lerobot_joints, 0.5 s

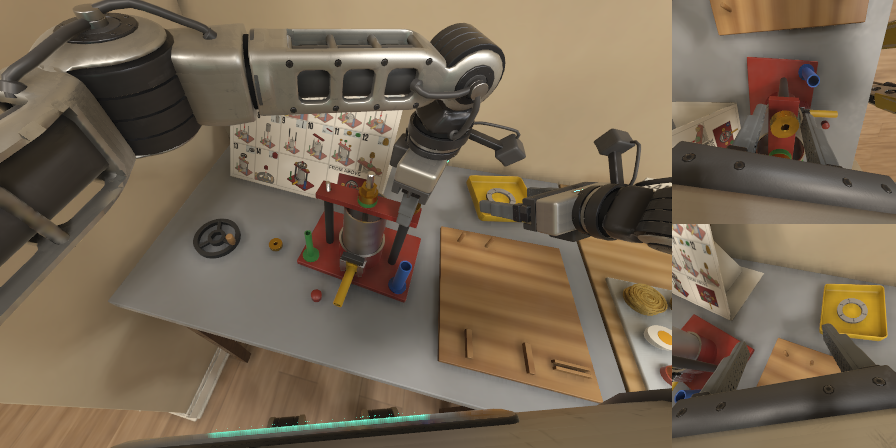R joints 67 98 -94 134 32 -29 55, 402 -332 177, 73 17 -66, 24 -97 0, 89. L joints 91 -12 -93 74 -89 87 -40, 380 -144 199, 0 0 -100, -82 58 0, 44. Torso joints 464. Base. Head -4 54. Camera 113 -5 528, 59 -4 -81, -7 -100 0
{"right_j1.pos": 66.5, "right_j2.pos": 97.9, "right_j3.pos": -93.6, "right_j4.pos": 133.5, "right_j5.pos": 31.6, "right_j6.pos": -29.1, "right_j7.pos": 54.7, "right_grip.pos": 81, "left_j1.pos": 90.8, "left_j2.pos": -11.8, "left_j3.pos": -92.8, "left_j4.pos": 73.7, "left_j5.pos": -88.5, "left_j6.pos": 87.3, "left_j7.pos": -39.9, "left_grip.pos": 40, "t1.pos": 464.1, "forward.pos": 0.0, "left.pos": 0.0, "turn_left.pos": 0.0, "pan.pos": -4.0, "tilt.pos": 53.6}

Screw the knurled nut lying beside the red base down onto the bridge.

{"right_j1.pos": 66.5, "right_j2.pos": 97.9, "right_j3.pos": -93.6, "right_j4.pos": 133.5, "right_j5.pos": 31.6, "right_j6.pos": -29.1, "right_j7.pos": 54.7, "right_grip.pos": 81, "left_j1.pos": 91.4, "left_j2.pos": -12.1, "left_j3.pos": -93.5, "left_j4.pos": 73.5, "left_j5.pos": -87.8, "left_j6.pos": 86.8, "left_j7.pos": 28.7, "left_grip.pos": 40, "t1.pos": 464.1, "forward.pos": -0.1, "left.pos": 0.0, "turn_left.pos": 0.0, "pan.pos": -4.0, "tilt.pos": 53.6}
